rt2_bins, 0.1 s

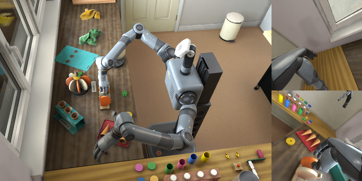R 568 -110 187, 0 2 -100, 10 99 2, 22, tips 16 27 124, 25 66 125, 6 66 125, -13 40 66. L 604 453 425, 0 0 -100, -91 -42 0, 96, tips 17 13 122, 29 -106 123, 6 -107 125, -18 -107 121. Base. Camera 567 969 1541, -12 -61 -78, -99 16 3

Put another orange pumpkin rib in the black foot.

0 129 131 125 128 128 130 196 128 128 128 128 128 128 128 128 128 128 128 128 128 128 128 128 128 128 0 128 128 128 128 128 128 128 128 128 128 128 128 128 128 128
